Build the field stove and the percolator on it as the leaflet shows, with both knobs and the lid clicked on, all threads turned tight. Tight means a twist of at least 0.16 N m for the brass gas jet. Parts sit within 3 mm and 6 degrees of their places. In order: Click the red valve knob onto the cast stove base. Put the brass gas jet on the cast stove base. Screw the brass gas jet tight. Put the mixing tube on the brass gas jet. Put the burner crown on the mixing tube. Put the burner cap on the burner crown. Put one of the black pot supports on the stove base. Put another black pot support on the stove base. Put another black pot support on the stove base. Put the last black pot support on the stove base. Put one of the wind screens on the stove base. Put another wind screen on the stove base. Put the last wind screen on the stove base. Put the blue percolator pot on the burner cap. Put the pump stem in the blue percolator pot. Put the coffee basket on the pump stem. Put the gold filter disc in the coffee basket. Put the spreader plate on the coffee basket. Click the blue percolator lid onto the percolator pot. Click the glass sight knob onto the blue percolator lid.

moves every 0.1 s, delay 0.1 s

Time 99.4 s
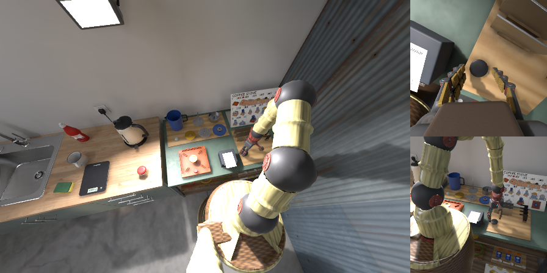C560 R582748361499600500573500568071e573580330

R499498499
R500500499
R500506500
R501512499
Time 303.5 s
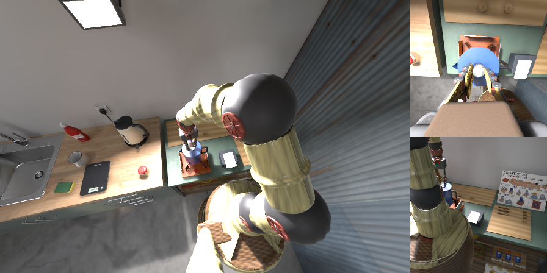C560 R483690343500600500595500531030e526544287

R501498499
R501496499
R501494499
R501493499
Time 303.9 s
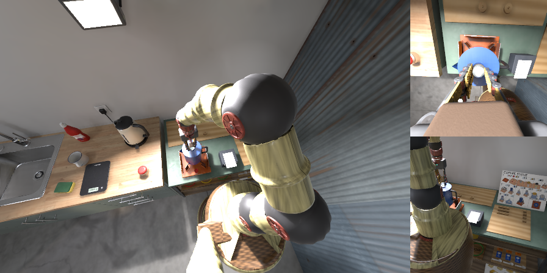C560 R483690342500600500595500531030e526544287

hold
hold
hold
R502496500
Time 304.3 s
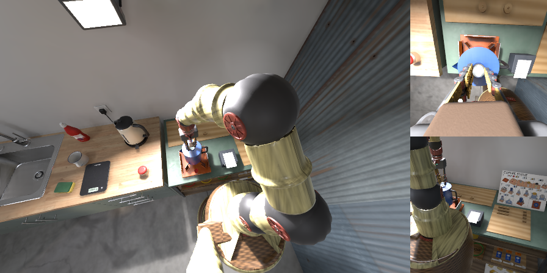C560 R483689342500600500595500531030e526543286

R503497500
R503499500
R502501499500500500513
R501500499
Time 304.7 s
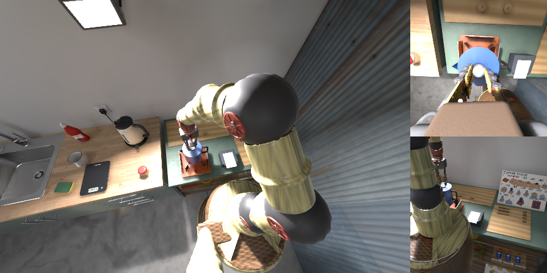C560 R483690343500600500595500531030e526543286

hold
hold
hold
hold
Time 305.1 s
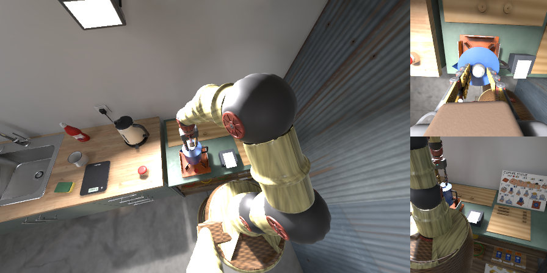C560 R483690343500600500595500531043e526544287

hold
hold
R502490498
R502481498
R502473497
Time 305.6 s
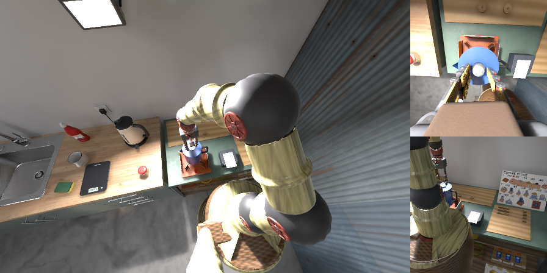C560 R483688343500600500595500531043e526543286

R502470494
R504470484
R507473473500500500527
R509477462
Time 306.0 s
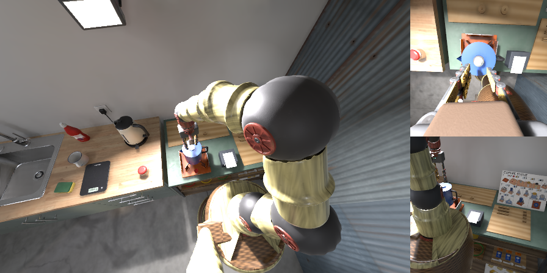C560 R484676338500600500595500531043e532538278

R510482455
R510486456
R509488461
R507491471
